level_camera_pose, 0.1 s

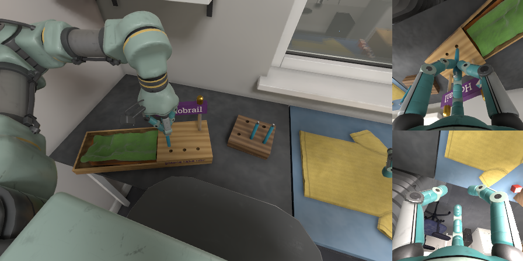R 397 309 126, 0 100 0, 87 0 -49, 44, tips 0 -30 147, 26 15 147, -26 15 147. L -90 383 310, 0 100 0, -100 0 9, 5, tips 0 7 146, 10 -6 146, -11 -6 146. Base. Head 19 52. Camera 559, 0 79 62, 100 0 0
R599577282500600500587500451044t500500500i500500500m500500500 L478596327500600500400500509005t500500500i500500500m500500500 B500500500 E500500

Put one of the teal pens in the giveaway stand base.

L478596327500600500400500509000t500490494i486507492m513508492
